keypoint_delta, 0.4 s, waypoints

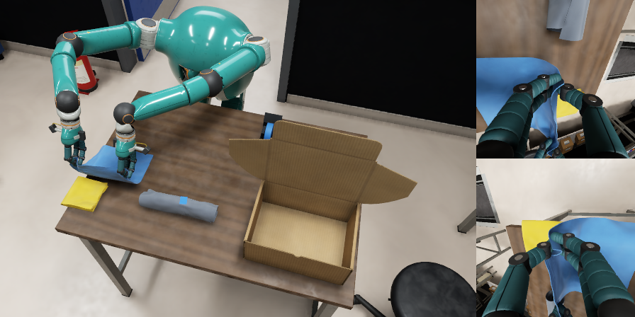R -565 1094 796, -12 94 -33, 22 35 91, 0, tips 0 -5 145, 12 1 145, -12 5 148. L -379 1096 748, -15 94 -32, -22 -35 -91, 0, tips 0 4 145, 12 0 146, -12 -4 147. Base. Camera 1184, 1 80 60, 100 -1 0

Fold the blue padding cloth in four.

R500499503502500499502500499t500526484i500483490m500474485 L501499503500499498500499498t500475484i500519489m500522487
